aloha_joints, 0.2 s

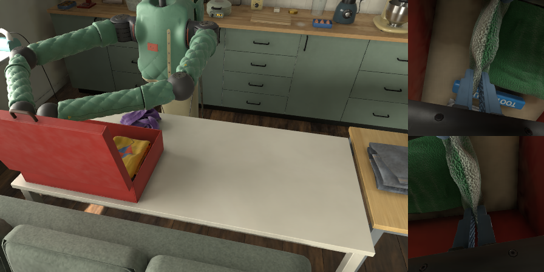R joints 87 42 -87 83 87 -90 -54, 910 -281 886, 0 0 -100, 100 9 0, 7. L joints 90 4 -91 65 90 -88 -24, 901 -175 886, 0 0 -100, -100 -9 0, 10. Torso joints 573. Base. Camera 1666 561 1739, -76 -16 -64, -21 98 1
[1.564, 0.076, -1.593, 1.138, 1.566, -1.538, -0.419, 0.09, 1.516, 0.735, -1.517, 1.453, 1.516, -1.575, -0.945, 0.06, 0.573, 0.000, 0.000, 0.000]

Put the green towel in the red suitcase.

[1.559, 0.071, -1.593, 1.123, 1.563, -1.535, -0.428, 0.05, 1.512, 0.728, -1.517, 1.440, 1.513, -1.571, -0.952, 0.04, 0.573, 0.000, 0.000, 0.000]
